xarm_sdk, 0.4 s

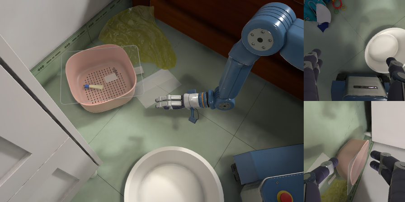R 524 -489 182, 88 -20 -44, 47 13 87, 65, tips 0 -42 145, 12 40 146, -12 40 146. L 641 104 419, 0 0 -100, 0 -100 0, 126, tips 0 75 145, 12 -74 147, -12 -74 147. Camera 646 -105 1026, -8 -43 -90, -99 14 2
right.set_servo_cartesian([524.2, -489.0, 182.3, 116.7, 11.9, 83.0])
right.set_gripper_position(436)
right.move_thumb(0.0, -41.7, 145.4)
right.move_index(11.5, 40.0, 146.5)
right.move_middle(-11.5, 40.0, 146.5)
left.set_servo_cartesian([641.0, 104.3, 419.0, 179.9, 0.0, 0.2])
left.set_gripper_position(850)
left.move_thumb(0.0, 75.2, 145.4)
left.move_index(11.5, -74.1, 146.5)
left.move_middle(-11.5, -74.1, 146.5)

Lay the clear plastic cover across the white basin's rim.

right.set_servo_cartesian([535.3, -518.8, 185.4, 110.9, 5.8, 65.6])
right.set_gripper_position(437)
right.move_thumb(0.0, -42.0, 145.6)
